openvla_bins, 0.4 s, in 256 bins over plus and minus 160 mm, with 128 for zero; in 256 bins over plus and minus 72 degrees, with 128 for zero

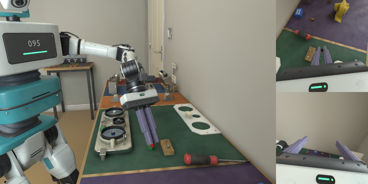R -208 -187 285, 100 2 7, 6 18 -98, 128. L 47 158 621, 29 93 -23, -86 14 -49, 13. Base. Camera 395, -3 -96 -29

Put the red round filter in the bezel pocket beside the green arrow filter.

128 128 128 128 128 128 255 110 99 124 117 91 143 18 128 128 128
